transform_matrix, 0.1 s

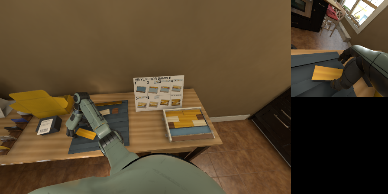R 237 575 947, 2 -1 -100, -95 30 -2, 78, tips 19 8 149, 31 105 150, 8 105 150, -13 48 80. Base. Head 23 49. Camera 102 31 1683, 61 26 -75, 39 -92 0
matrix: -0.299 -0.954 0.020 0.237 -0.954 0.299 -0.010 0.575 0.003 -0.022 -1.000 0.947; gripper: 0.078; thumb: 0.019 0.008 0.149; index: 0.031 0.105 0.150; middle: 0.008 0.105 0.150; ring: -0.013 0.048 0.080
base: 0.000 0.000 0.000
head: 0.398 0.848

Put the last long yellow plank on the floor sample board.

matrix: -0.147 -0.989 0.021 0.238 -0.989 0.147 -0.007 0.575 0.004 -0.022 -1.000 0.940; thumb: 0.020 0.008 0.149; index: 0.031 0.104 0.150; middle: 0.008 0.104 0.150
